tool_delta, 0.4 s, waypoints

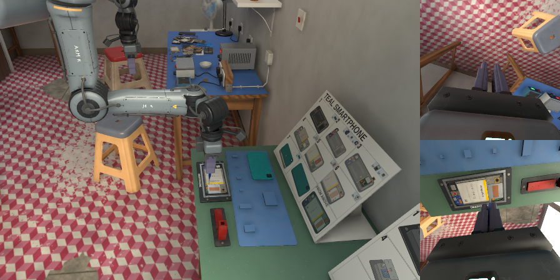R 18 632 737, -1 100 0, 15 0 -99, 7. L -325 530 1260, 0 100 -1, -31 1 95, 15. Base. Camera 721, 2 58 82, 100 -3 0

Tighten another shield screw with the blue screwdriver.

R499499498500501412493 L500500500 B500500500
